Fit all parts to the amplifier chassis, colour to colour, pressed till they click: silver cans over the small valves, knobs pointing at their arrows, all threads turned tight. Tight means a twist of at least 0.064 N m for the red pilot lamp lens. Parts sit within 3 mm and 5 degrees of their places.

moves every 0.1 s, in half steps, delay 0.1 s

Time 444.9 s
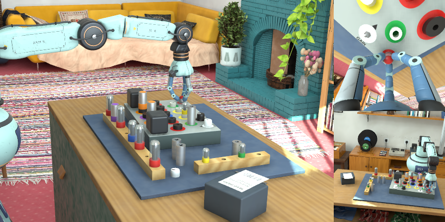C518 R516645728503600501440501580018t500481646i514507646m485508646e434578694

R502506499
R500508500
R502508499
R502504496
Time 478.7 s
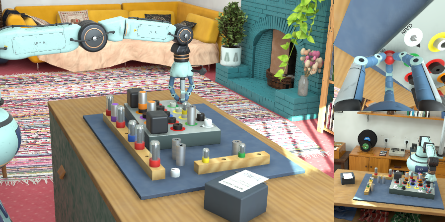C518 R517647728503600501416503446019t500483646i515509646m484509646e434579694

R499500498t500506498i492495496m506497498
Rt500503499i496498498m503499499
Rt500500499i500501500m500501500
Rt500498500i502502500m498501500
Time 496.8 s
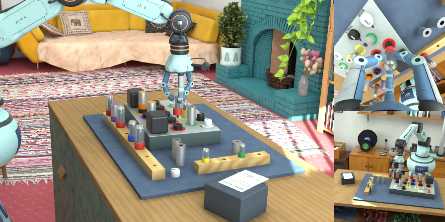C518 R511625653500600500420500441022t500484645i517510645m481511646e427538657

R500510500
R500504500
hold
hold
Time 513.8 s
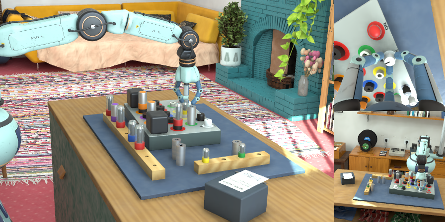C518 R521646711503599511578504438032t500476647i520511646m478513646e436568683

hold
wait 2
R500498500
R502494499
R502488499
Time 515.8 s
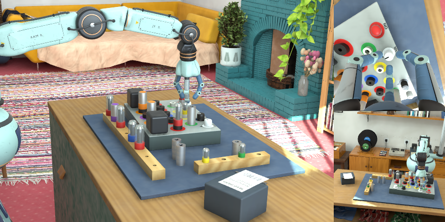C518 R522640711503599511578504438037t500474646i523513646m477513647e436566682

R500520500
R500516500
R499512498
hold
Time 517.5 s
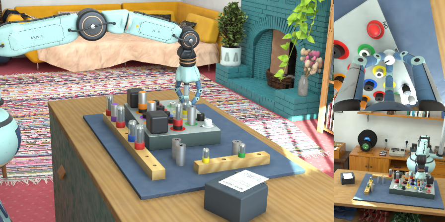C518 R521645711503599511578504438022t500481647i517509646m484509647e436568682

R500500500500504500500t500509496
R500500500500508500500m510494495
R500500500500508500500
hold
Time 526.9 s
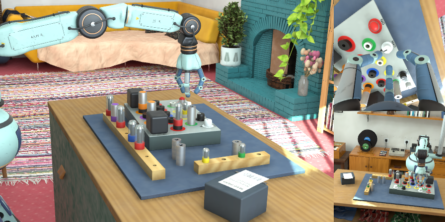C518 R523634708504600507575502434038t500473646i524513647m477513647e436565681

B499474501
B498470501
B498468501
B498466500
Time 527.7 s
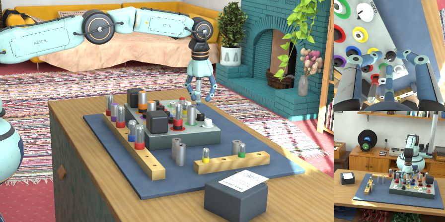C518 R531634683504600507575502434037t500473646i523513647m477513647e444565655

R498500501 B498467501
B499470501
B499474501
B499477501
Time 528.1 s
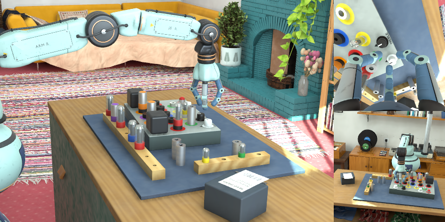C518 R535634669504600507576502435037t500473646i523513647m477513647e449565642

B499481500
B499487500
B499492500
B500496500
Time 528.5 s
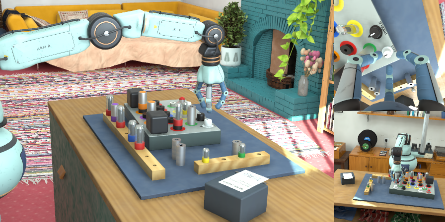C518 R538634662503600507576502435037t500473646i523513647m477513647e452565634

B502495500
B504489500
B505483500
B504484500
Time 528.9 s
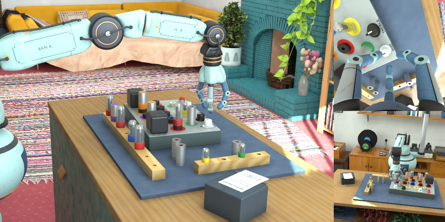C518 R539634661504600507576502435037t500473646i523513647m477513647e453565632

hold
hold
hold
hold
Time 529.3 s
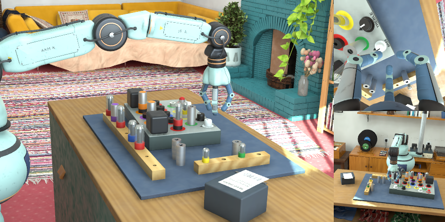C518 R542634657504600507576502435037t500473646i523513647m477513647e456565628

hold
hold
hold
hold
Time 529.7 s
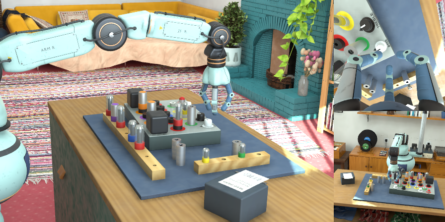C518 R542634656503600507576502435037t500473646i523513647m477513647e456565628

hold
hold
R506496481499498498500
R511492462496494498500
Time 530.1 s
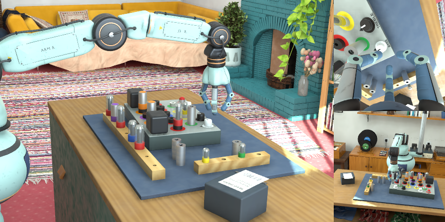C518 R542634656504600507576502435037t500473646i523513647m477513647e456565628

R518492441495486496500
R521498427492480496500
R523502423490478493500
R522504426491476492500
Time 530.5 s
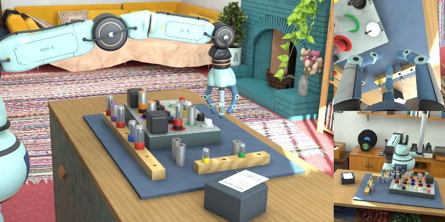C518 R546633642506600503583497444037t500473646i523513647m477513647e457564623

R521502427491476492500
R521504424491476492500
R522504426491478492500
R521506427491478492500
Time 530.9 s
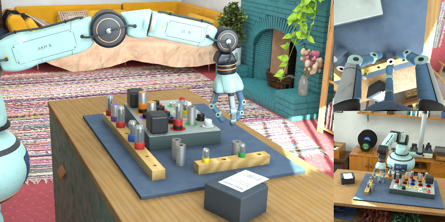C518 R551634626512599498591488460037t500473646i523513647m477513647e457560617

R522508426491478492500
R521508427493480490500
R517510442495486494500
R512508459498494497500
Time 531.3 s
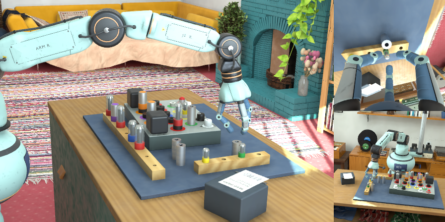C518 R556635610519598495595480476037t500473646i523513647m477513647e458559609

R509510478
R502510493
R500506500
hold
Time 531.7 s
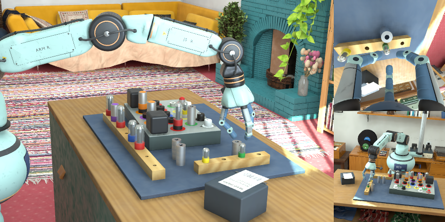C518 R557637606520598495595479477037t500473646i523513647m477513647e458561607

hold
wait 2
R498508501
R496516501
R497528502
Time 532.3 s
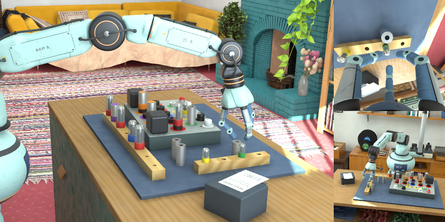C518 R557639606520598495595479477037t500473646i523513647m477513647e458561607

R498534501
R500536500
R502530499
R500522500
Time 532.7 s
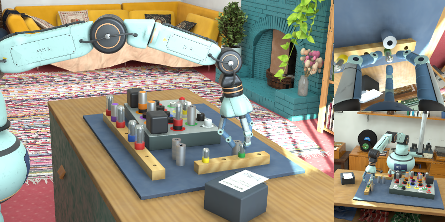C518 R557645606520598495595479477037t500473646i523513647m477513647e459563607

R500514500
R500506500
hold
hold
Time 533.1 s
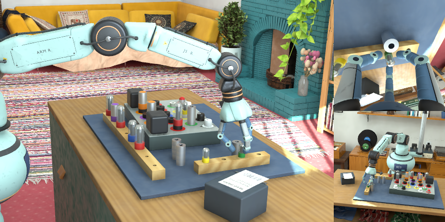C518 R556648606520598495595479477037t500473646i523513647m477513647e459565607

hold
Rt500504500i496498500m504498500
hold
Rt500504500i496497500m504497500
Rt500504500i496497500m504497500
Rt500504500i496497500m504497500
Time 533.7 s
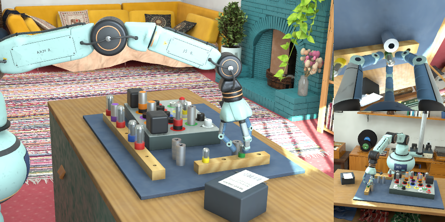C518 R556648606520598495595479477029t500477646i520511647m480511647e459564607

Rt500504500i495498500m505498500
Rt500504500i495498500m505498500
Rt500504501i495498500m505498500
Rt500504500i499500499m500500499
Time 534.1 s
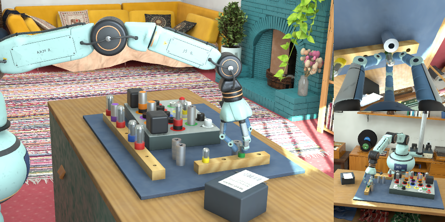C518 R556648606520598495595479477020t500482646i516509647m484509647e459564607

Rt500501499i496498498m504498498
Rt500505497i490495495m510495495
Rt500509495i486492492m515492492
R500488500t500510495i485491492m515492492
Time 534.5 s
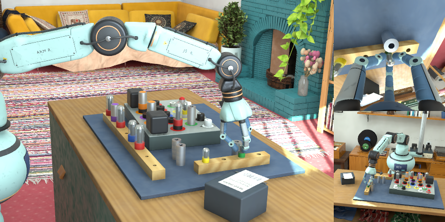C518 R556648606520598495595479477017t500484646i514508647m485508647e459564607

R500468503i485492492
R494446515500498500500
R484432535
R472430556501498502500
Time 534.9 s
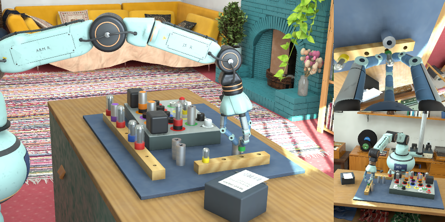C518 R556642607520598495595479478015t500484646i514507646m486508646e458560608

R462448576501496502500
R459466588500496500500
R458476594500496500500
R455484596501494502500
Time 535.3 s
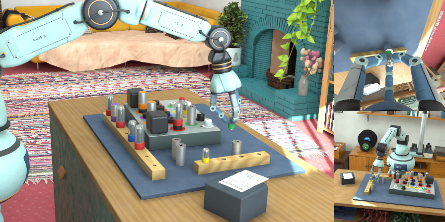C518 R549630623520598496596479480015t500484646i514507646m486508646e452546615

R453488598
R456490595500496500500
R456490595500494500500
R455490596501494502500
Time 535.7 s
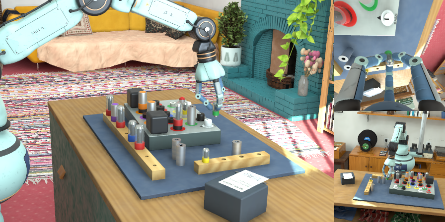C518 R539627644521598497596479484015t500484646i514507646m486508646e445538625

R456490595501496502500
R456492595501496502500
R456490595500494500500
R456490595500494500500
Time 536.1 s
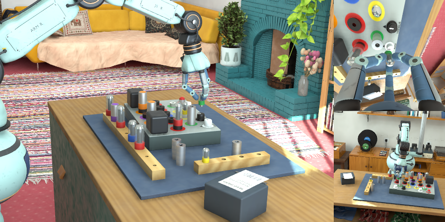C518 R529625666520598498597480487015t500484646i514507646m486508646e440535634

R456490595501496502500
R456490595501496502500
R455492596500496500500
R455498596500496500500
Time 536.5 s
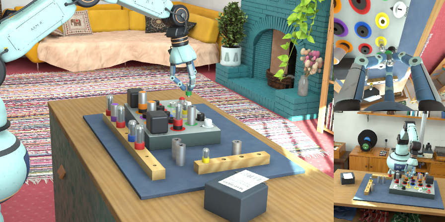C518 R519622687520598498598480491015t500484646i514507646m486508646e435536643

R455506596501494502500
R460520590
R466540578500498500500
R476552555500498500500
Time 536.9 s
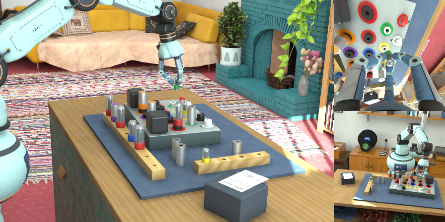C518 R509624708519598499598480494015t500484646i514507646m486508646e432541654

R487550530
R496536508t500510495i485494493
R500522500
R500512500
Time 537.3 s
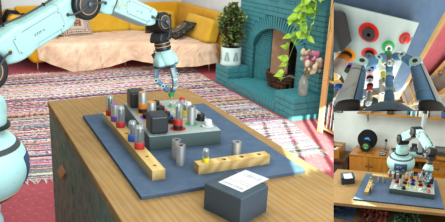C518 R505634715519598499598481495015t500484646i514508646m486508646e432547659

hold
hold
hold
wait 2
R508498501501500502500
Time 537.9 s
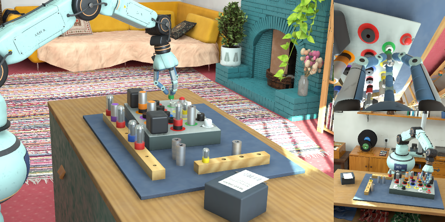C518 R505635716520598499598480495015t500485646i514508647m486508646e432548659

R512498503502498503500
R510500503
R503500500501500502500
R500500500i486492492m515494493
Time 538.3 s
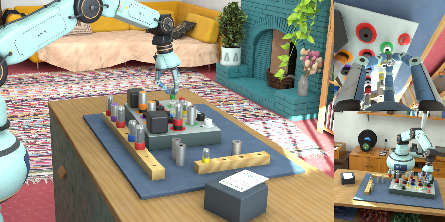C518 R507635716518598500598482495015t500485646i514508647m486508646e433550659

hold
hold
R501502502
R501506502498500501500
